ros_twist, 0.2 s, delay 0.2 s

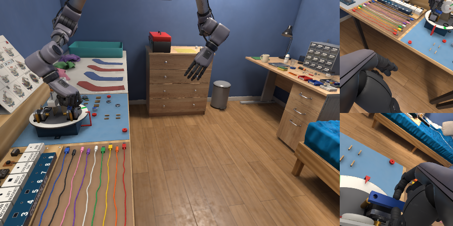R 308 -379 132, -1 -7 -100, 24 97 -8, 5, tips 15 31 108, 22 58 109, 5 45 64, -12 42 58, -28 40 52. L 180 211 269, -53 -26 -81, -77 55 32, 96, tips 15 12 123, 26 -105 124, 5 -106 125, -16 -106 122, -40 -102 103. Base. Camera 1217 -128 568, -86 20 -46, 19 98 5

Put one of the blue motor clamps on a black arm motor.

right_twist: {linear: {x: -0.002, y: 0.001, z: -0.016}, angular: {x: 0.00, y: 0.00, z: 0.00}}
right_gripper: {position: 0.000}
right_thumb: {thumb_x: 0.000, thumb_y: 0.000, thumb_z: 0.000}
right_index: {index_x: 0.000, index_y: 0.000, index_z: 0.000}
right_middle: {middle_x: 0.000, middle_y: 0.000, middle_z: 0.000}
right_ring: {ring_x: 0.000, ring_y: 0.000, ring_z: 0.000}
right_little: {little_x: 0.000, little_y: 0.000, little_z: 0.000}
left_twist: {linear: {x: 0.000, y: 0.000, z: 0.000}, angular: {x: 0.00, y: 0.00, z: 0.00}}
left_gripper: {position: 0.096}
left_thumb: {thumb_x: 0.000, thumb_y: 0.000, thumb_z: 0.000}
left_index: {index_x: 0.000, index_y: 0.000, index_z: 0.000}
left_middle: {middle_x: 0.000, middle_y: 0.000, middle_z: 0.000}
left_ring: {ring_x: 0.000, ring_y: 0.000, ring_z: 0.000}
left_little: {little_x: 0.000, little_y: 0.000, little_z: 0.000}
cmd_vel: {linear: {x: 0.000, y: 0.000}, angular: {z: 0.00}}
